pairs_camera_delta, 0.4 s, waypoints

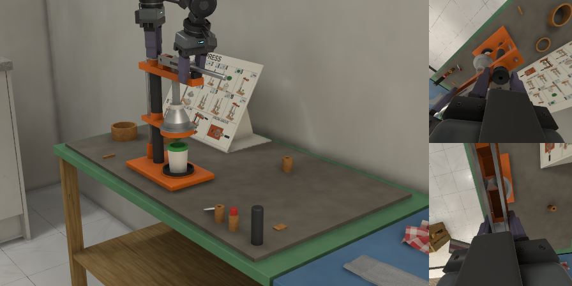R -64 -175 1627, -14 85 52, 80 -21 57, 38. L -170 -258 1744, 2 94 33, 17 -33 93, 46. Base. Camera 1467, -1 -94 -33

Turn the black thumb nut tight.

R: position x=+0 y=-2 z=-1 rotation rx=+0.3 ry=-0.1 rz=+0.1 grip=-10 | L: position x=+0 y=+0 z=+1 rotation rx=-0.8 ry=-49.4 rz=-17.3 | base forward=+0 left=+0 turn_left=+0.0
